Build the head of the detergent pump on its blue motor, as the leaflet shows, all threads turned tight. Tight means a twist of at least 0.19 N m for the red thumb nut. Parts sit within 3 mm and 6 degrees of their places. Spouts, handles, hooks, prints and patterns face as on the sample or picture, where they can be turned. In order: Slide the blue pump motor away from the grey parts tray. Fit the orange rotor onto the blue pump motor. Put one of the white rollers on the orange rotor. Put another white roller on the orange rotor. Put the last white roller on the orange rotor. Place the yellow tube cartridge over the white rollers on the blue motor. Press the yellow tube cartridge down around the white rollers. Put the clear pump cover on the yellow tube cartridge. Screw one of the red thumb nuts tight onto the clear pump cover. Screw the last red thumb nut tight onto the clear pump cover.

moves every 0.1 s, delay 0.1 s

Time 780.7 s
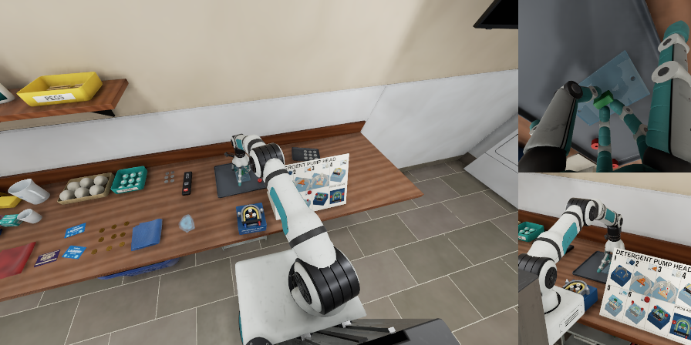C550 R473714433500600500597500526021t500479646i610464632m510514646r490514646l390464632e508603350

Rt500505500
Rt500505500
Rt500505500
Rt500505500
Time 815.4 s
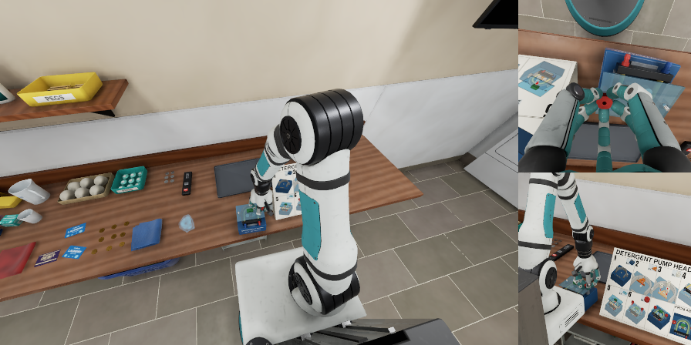C550 R504691355501600500422500562020t500482646i518494646m510515645r489513645l483494645e524541307

R500498499501552501500
R499498499501552500500
R499498499500552500500
R499498500500552501500
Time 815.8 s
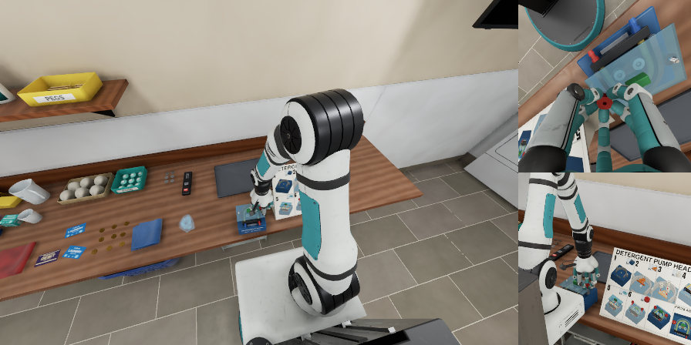C550 R504691355501600500488500599020t500482646i518494646m510515645r488514646l483495645e524541307

R499498500501552501500i490502495m497492496r507493495l510501495
R500498500501552501500
R500498500500552501500
R499498500500552500500
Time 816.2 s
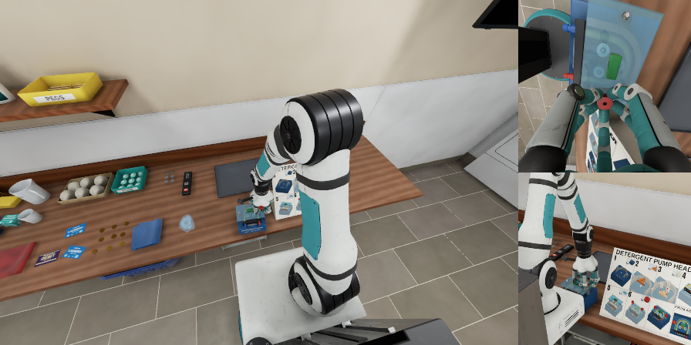C550 R504691355500600500561500579020t500483646i518495646m510515646r489514646l483495645e524541307

R499498500501552500500
R500498500501552500500
R500498500501552501500
R500498500500552501500
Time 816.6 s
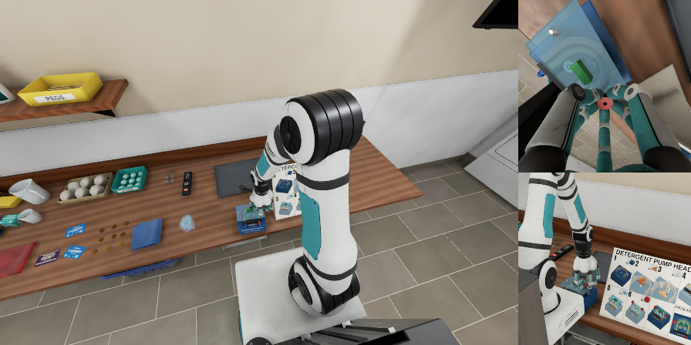C550 R504691355501600500599499514020t500483646i518494646m511516646r489514646l483495645e524541307

R500498500500552500500
R500498500500551500500t500506497i491501496m496494497r505494497l507500497
R500498500501543500500t500502499i497500499m499498499r502498499l502500499
R501498500501533500500t500499500i500500499m499500500r499500500l499500500
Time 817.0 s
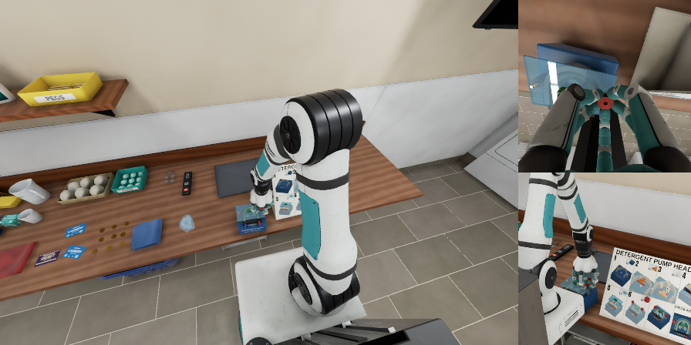C550 R504691355500600500581499441020t500483646i519494646m511516646r490515646l483496645e524541308

R501498500501519500500i500500499m500501500r499500500
R501498500500505501500t500499500i500500499r499500500l499499500
R501498499500488500500i501500500m500501500r499501500
R501498499500474500500t500497500i503499500m501502499r498502499l497498500
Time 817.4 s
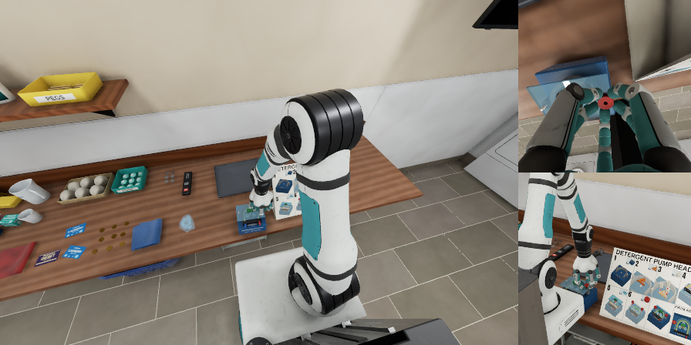C550 R504691355500600500559500419024t500482646i520494646m513517647r489516646l482496645e525541307

R501498499500461500500t500496500i504499500m502503499r498503499l497499500
R501499499500452500500i502499500l498499500
R501499499500449500500m501501500
R502499499500448500500t500498500l499499500
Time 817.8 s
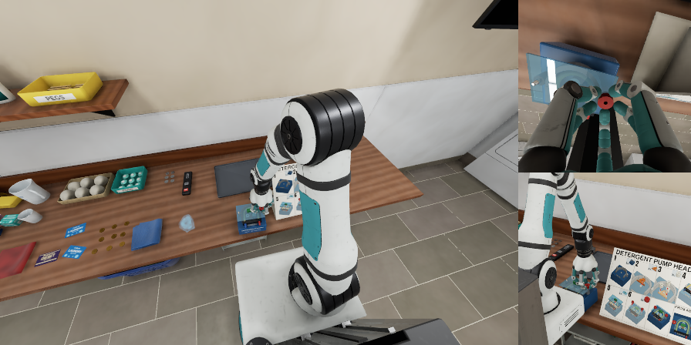C550 R504691355500600500592500461030t500478646i523493646m514520646r486518645l479494645e525541307

R502499499500448500500i501500500r499501501l498499501
R501500499500448500500t500498500l498499501
R501500499500448500500m501500501
R501499499500448500500
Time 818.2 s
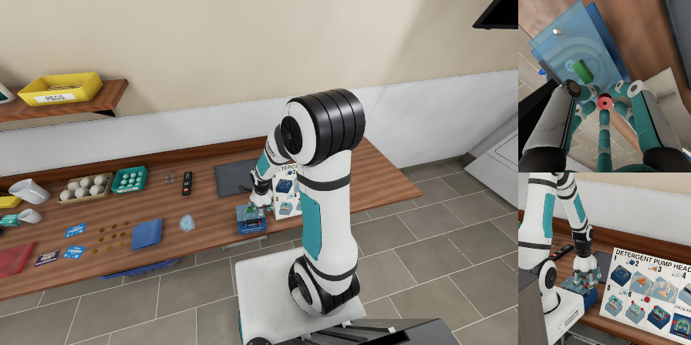C550 R504691355500600501593500537033t500476646i523493646m514520646r486520646l478493646e525541307

R502499499499448500500l499499500
R502499499499448500500
R501499500500449500500
R501499500501449500500
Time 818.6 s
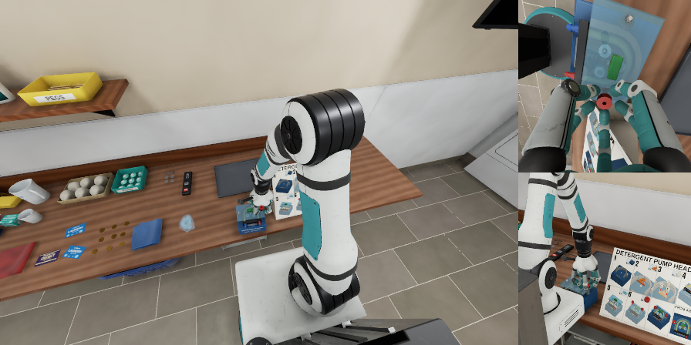C550 R504691355500600500541500591034t500475646i524493646m515520647r485520646l477492646e525541307

R501499499500448500500
R501499499500448500500
R501499499500448500500
R501499499500448500500
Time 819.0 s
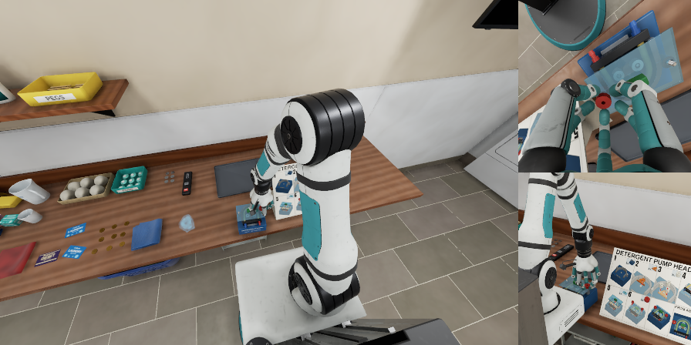C550 R504691355500600500465500594034t500475646i524493646m515520647r485520646l476492646e525541307

R501499499500448500500
R501499500500448500500
R502499499500448500500
R502499499500448500500
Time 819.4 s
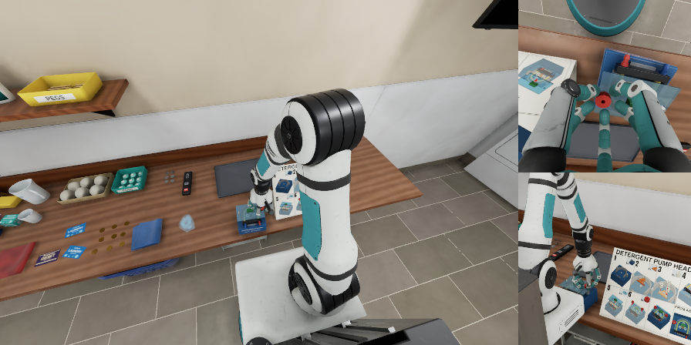C550 R503691355500600500409500542034t500475646i524493646m515520647r485520646l476492646e525541307

R501499499500448500500
R501500499500448500500
R501500499500448500500
R501499500501448500500
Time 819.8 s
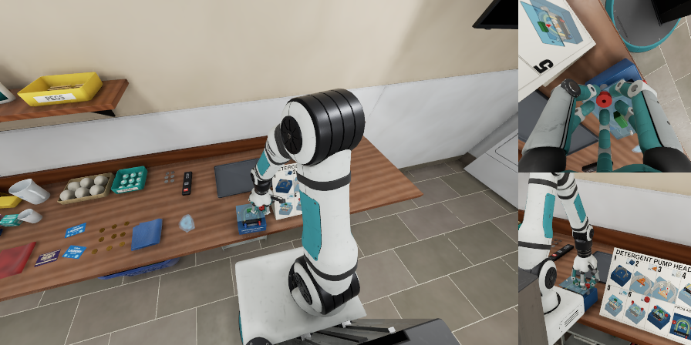C550 R504691355500600500406500467034t500475646i524493646m515520647r485520646l476492646e525541307

R501499500501448500500
R502500499500449500500i501499500
R502501499500454500500t500503500i497500500m497497499r502497500l503501500
R501500499500462500500t500504500i496501500m497496499r503497500l504501500
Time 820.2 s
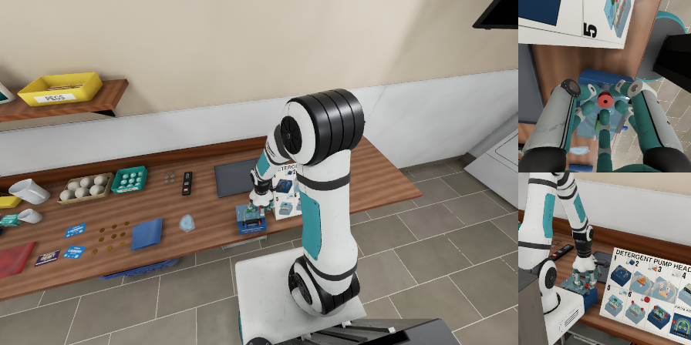C550 R504691355500600500456500410034t500475646i524493646m515520647r485520646l476492646e525541307

R501499499500475500500t500504500m497496500r503496500l504501500
R501499499500489500500t500504500i496501500m498497500r503496500l504501500
Rt500500499i499500500m500499500r500499500l501500500
Rt500502498i495502497m497496497r503496497l504502497
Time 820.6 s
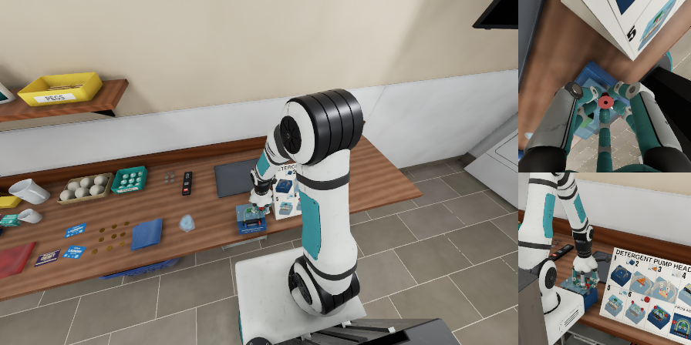C550 R504691355500600500493500400025t500480646i521493647m512517647r488516647l480493646e525541307

Rt500503498i493502496m496495496r503495496l506502496
R501499500500509500500t500504499r503496497
R501499500500521500500t500505498i491503496m495493496r504495497l506502497
R501498499501534500500t500506497i489504494m494491495r506493495l508502496
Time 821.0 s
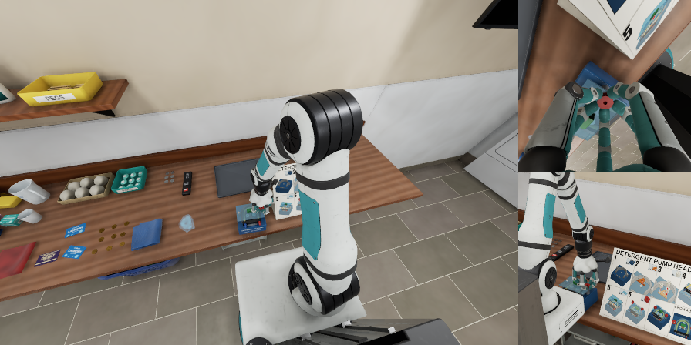C550 R504691355500600500484500401021t500481645i520493646m511516645r490514645l483495644e524541308

R501498499501545500500t500506497i488504494m493491494r506492495l509502496
R501498499500550501500t500507496i488505493m493490493r506491494l510502495
R501498499500552501500t500508496i486505492m491489493r507490494l512503494
R501498499500552500500t500510494i484506490m490488491r509489492l514504492
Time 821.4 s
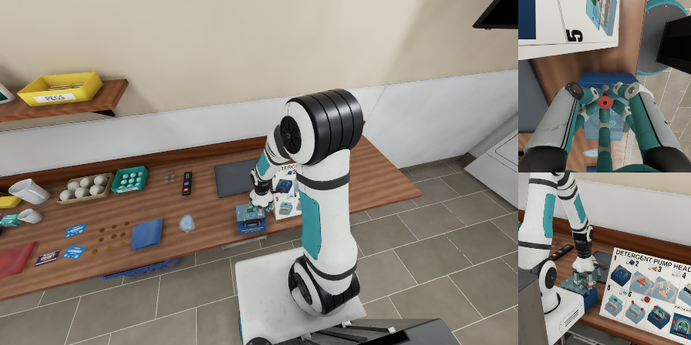C550 R504691355500600500426500432020t500482645i519494645m511515645r490513644l484495644e525541307

R501498499500552500500
R501498499500552500500t500511494l514503492
R501498499500552500500i484506491
R500498498500552501500
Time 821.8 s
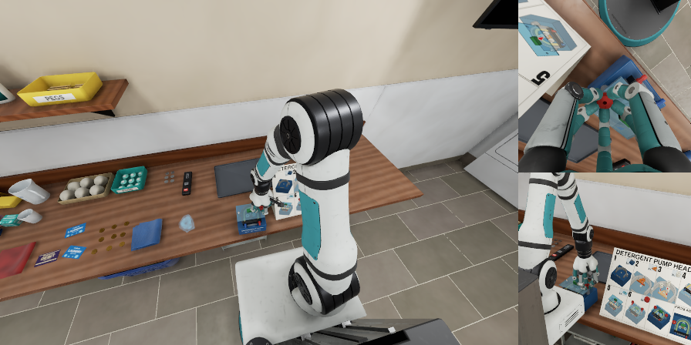C550 R504692355501600500400501503019t500482645i519494645m511514645r490513644l484495644e524541307

R500498498500552501500
R500498498500552500500
R500498498500552500500
R500498499500552501500
